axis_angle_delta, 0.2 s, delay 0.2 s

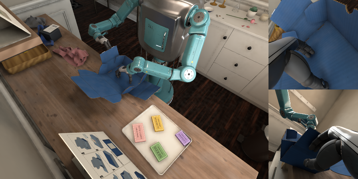R 411 -173 890, 4 67 -75, 25 72 65, 31, tips 15 26 124, 21 68 125, 4 74 127. L 467 31 816, 7 0 -100, -14 99 -1, 81, tips 15 3 124, 21 -94 125, 4 -94 125. Base. Camera 910 531 1575, -45 -41 -80, -70 71 3

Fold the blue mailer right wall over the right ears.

right position: -1.8 -6.7 -2.5; rotation: 0.08 0.58 -0.81 13.5; gripper: 4.0; thumb: 0.0 -0.6 0.0; index: 0.0 0.6 0.0; middle: 0.0 0.0 -0.1
left position: 0.0 0.2 -0.9; rotation: 0.26 0.83 0.50 0.3; gripper: 7.8; thumb: 0.0 -0.4 0.1; index: -0.1 0.0 0.0; middle: 0.0 0.0 0.0
